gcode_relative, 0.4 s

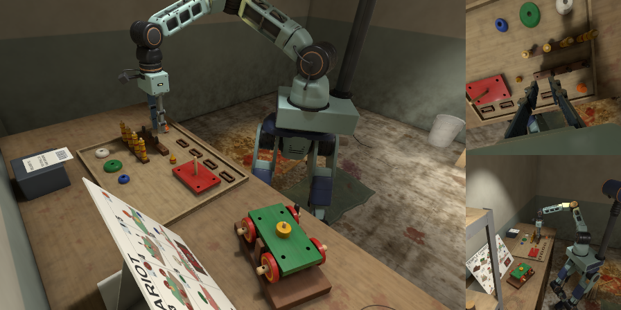R 197 -499 114, 1 0 -100, -65 -76 -1, 28. Base. Camera 935 -157 535, -82 -9 -56, -14 99 4

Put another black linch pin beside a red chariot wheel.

G91 G1 X-12.0 Y-21.8 Z-26.8 A0.1 B0.0 C0.3 S28.4
